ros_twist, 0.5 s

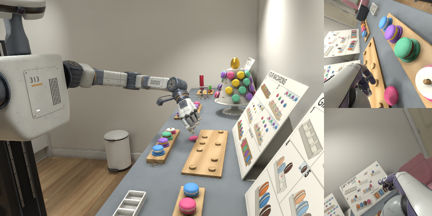R 351 -447 346, 61 73 -31, 77 -63 7, 96, tips 15 -12 123, 21 106 124, 4 106 125, -13 107 122, -28 104 102. L 601 246 37, 44 0 -90, -10 99 -5, 32, tips 16 -15 108, 16 -79 108, 6 -44 74, -10 -40 66, -21 -39 60. Base. Camera 725 -673 377, -26 94 -24, 97 25 -7

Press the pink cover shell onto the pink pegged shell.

right_twist: {linear: {x: 0.000, y: 0.000, z: 0.000}, angular: {x: 0.00, y: 0.00, z: 0.00}}
right_gripper: {position: 0.096}
right_thumb: {thumb_x: 0.000, thumb_y: 0.000, thumb_z: 0.000}
right_index: {index_x: 0.000, index_y: 0.000, index_z: 0.000}
right_middle: {middle_x: 0.000, middle_y: 0.000, middle_z: 0.000}
right_ring: {ring_x: 0.000, ring_y: 0.000, ring_z: 0.000}
right_little: {little_x: 0.000, little_y: 0.000, little_z: 0.000}
left_twist: {linear: {x: 0.001, y: 0.001, z: -0.020}, angular: {x: 0.01, y: 0.05, z: -0.01}}
left_gripper: {position: 0.031}
left_thumb: {thumb_x: 0.000, thumb_y: 0.000, thumb_z: 0.000}
left_index: {index_x: 0.000, index_y: 0.000, index_z: 0.000}
left_middle: {middle_x: 0.000, middle_y: 0.000, middle_z: 0.000}
left_ring: {ring_x: 0.000, ring_y: 0.000, ring_z: 0.000}
left_little: {little_x: 0.000, little_y: 0.000, little_z: 0.000}
cmd_vel: {linear: {x: 0.000, y: 0.000}, angular: {z: 0.000}}
